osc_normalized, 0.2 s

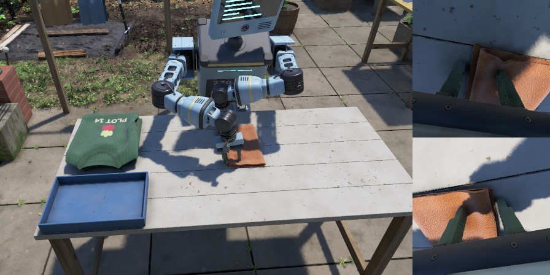R 582 -53 818, 0 16 -99, 2 -99 -16, 51. L 378 -59 818, 0 15 -99, -1 99 15, 50. Base. Camera 1648 -235 1798, -78 5 -63, 7 100 0

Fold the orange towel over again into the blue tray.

[-0.005, 0.014, 0.000, 0.017, -0.004, -0.001, 0.18, -0.001, 0.010, -0.006, 0.018, -0.007, -0.001, 0.17, 0.000, 0.000, 0.000]
